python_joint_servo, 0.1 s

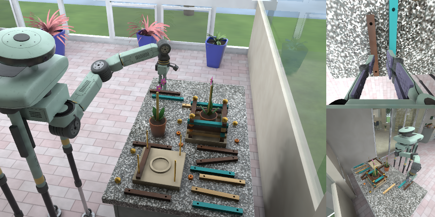R joints -83 110 85 59 75 105 24, 615 484 70, 0 -1 -100, -7 -100 1, 29. Torso joints 610. Base. Camera 873 -951 967, -14 79 -59, 98 18 0
arm.servo_j([-1.442, 1.912, 1.477, 1.032, 1.314, 1.827, 0.427])
arm.gripper.move(0.029)
torso.move(0.610)
base.move(0.000, 0.000, 0.000)

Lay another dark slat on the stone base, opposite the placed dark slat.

arm.servo_j([-1.399, 1.907, 1.497, 0.944, 1.336, 1.819, 0.427])
